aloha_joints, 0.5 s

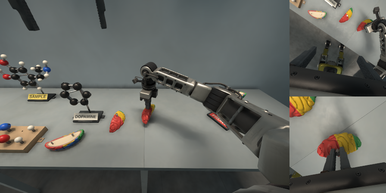R joints 67 34 -62 80 -112 100 -7, 522 -204 97, 0 0 -100, 73 -69 1, 12. L joints 152 0 -127 59 -22 102 -135, 403 16 481, 0 0 -100, 0 -100 0, 110. Torso joints 399. Base. Camera 122 -31 486, 75 -29 -60, -36 -93 0
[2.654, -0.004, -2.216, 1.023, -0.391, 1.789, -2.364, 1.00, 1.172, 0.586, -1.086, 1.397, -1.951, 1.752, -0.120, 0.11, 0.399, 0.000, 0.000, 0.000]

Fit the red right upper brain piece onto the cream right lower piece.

[2.654, -0.004, -2.216, 1.023, -0.391, 1.789, -2.364, 1.00, 1.207, 0.929, -1.018, 1.564, -1.796, 1.817, -0.064, 0.00, 0.398, 0.000, 0.000, 0.000]
